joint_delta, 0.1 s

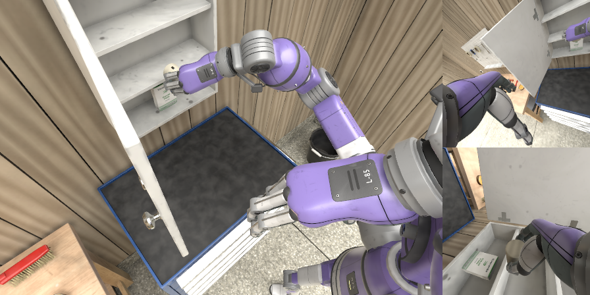R joints 127 65 -74 93 71 -74 -37, 530 -391 1446, 59 -58 -56, 71 71 1, 40, tips 15 19 124, 21 73 125, 4 74 125, -12 68 122. L joints 164 11 -78 66 -71 115 -118, 291 -5 1579, 0 0 -100, -100 0 0, 96, tips 15 12 123, 21 -106 124, 4 -106 125, -13 -107 122. Torso joints 527. Camera 387 125 1909, 4 -56 -82, -100 -8 0

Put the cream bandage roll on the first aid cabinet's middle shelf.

R491491501458503519467485t501512498i500493499m500494499r500500500 L500500500499500500500500
